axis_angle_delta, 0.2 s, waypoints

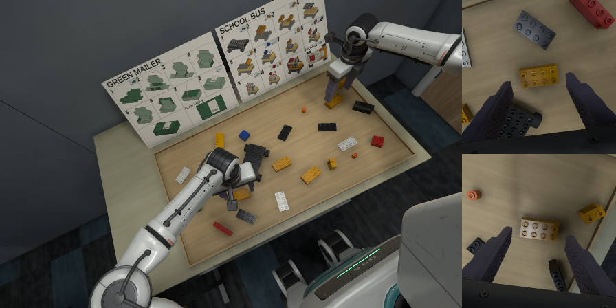R 578 -373 72, 0 0 -100, 7 -100 0, 78. L 457 124 71, 0 0 -100, 23 97 0, 77. Base. Camera 239 128 811, 43 -6 -90, -49 -85 -17

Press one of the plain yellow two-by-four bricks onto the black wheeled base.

right position: 0.0 0.0 0.0
left position: 0.0 0.0 -2.1; rotation: 0.41 0.91 -0.04 0.1
base: 0.0 0.0 0.0
